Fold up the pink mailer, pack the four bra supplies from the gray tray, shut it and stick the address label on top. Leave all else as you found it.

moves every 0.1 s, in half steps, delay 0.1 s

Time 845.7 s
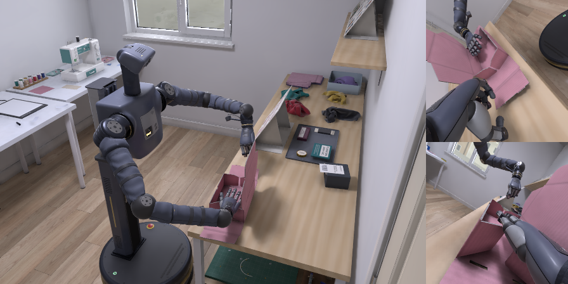C529 R518766567501588547529455584030t556604575i527644597m505653602r483644597l460623585e442710506 L547742657526596514523480595024t517481607i517426607m506457575r490460566l479461560e489698726

L519502592525500503500
L519502592525500503500
L513502565519500504500
L507500525
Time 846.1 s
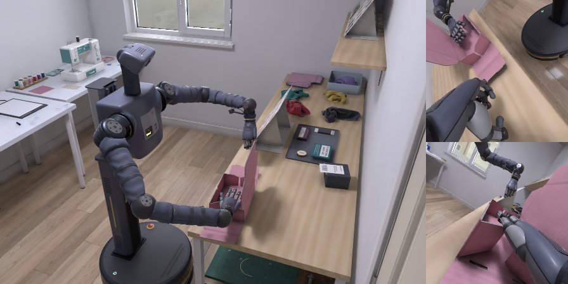C529 R518766567501588547529455584030t556604575i527644597m505653602r483644597l460623585e442710506 L550742679523592531524463590024t517481607i517426607m506457575r490460566l479461560e486691732

hold
hold
Rt504498500
hold
Rt504498500 L502502496
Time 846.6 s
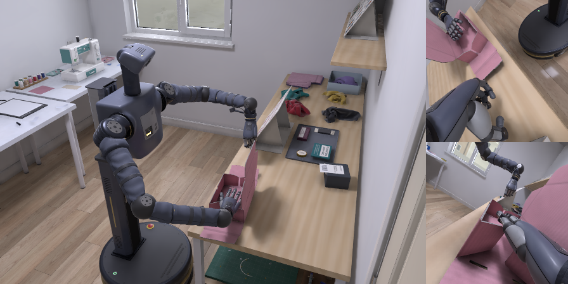C529 R518766567501588547529455584029t555604574i527644597m505653602r483644597l460623585e442710506 L550741680523592532524463590024t517481607i517426607m506457575r490460566l479461560e486691732

Rt503499501 L501500494
Rt505498501
L501500494
R492526497 L502500496
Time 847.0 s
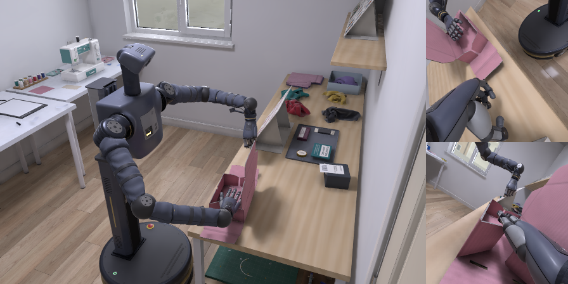C529 R518766567501588547529455584029t555604574i527644597m505653602r483644597l460623585e442710506 L550741679523592532524463590024t517481607i517426607m506457575r490460566l479461560e486691731

Rt504497501
Li499499501
Rt503498502 Lt509493503i499492504m500500506r500500501
Rt503498502 Lt534477502i501467508m499489531r499500517l500501504
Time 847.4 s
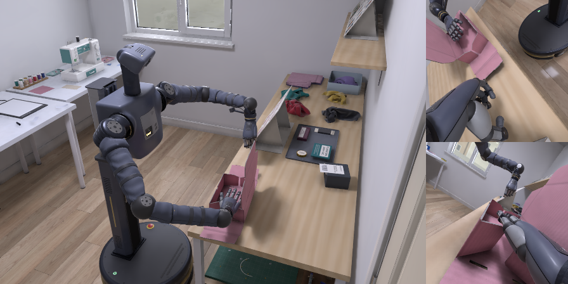C529 R518766567501588547529455584029t555604574i527644597m505653602r483644597l460623585e442710506 L550741679523592532524463590024t517481607i517426607m506457575r490460566l479461560e486691731

Rt504497502 Lt548457492i504451502m497446550r496473548l497492529
Rt503498502 Lt541442476i509445487m498402528r493421546l487458544
Lt513439465i508466485m500403494r493402516l478424525
Rt504498501 Lt490454472i507484489m501441476r496423484l481430500
